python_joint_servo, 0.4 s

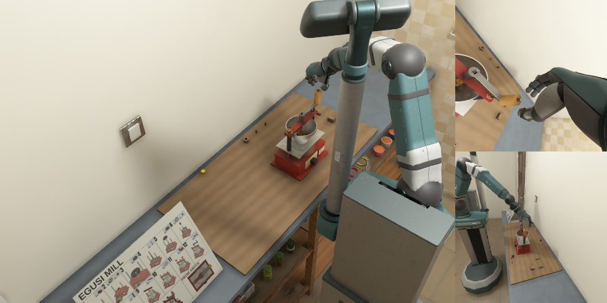R joints -59 25 101 11 -33, 386 526 337, 37 -2 -93, 10 100 2, 38, tips 15 20 124, 24 73 125, 7 73 125. Torso joints 739. Base. Camera -793 -190 1378, 48 51 -71, 67 -74 -8
arm.servo_j([-1.025, 0.442, 1.761, 0.191, -0.573])
arm.gripper.move(0.038)
arm.move_thumb(0.015, 0.020, 0.124)
arm.move_index(0.024, 0.073, 0.125)
arm.move_middle(0.007, 0.073, 0.125)
torso.move(0.739)
base.move(0.000, 0.000, 0.000)

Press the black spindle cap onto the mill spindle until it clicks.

arm.servo_j([-0.948, 0.405, 1.759, 0.284, -0.280])
arm.move_index(0.024, 0.074, 0.125)
arm.move_middle(0.007, 0.074, 0.125)
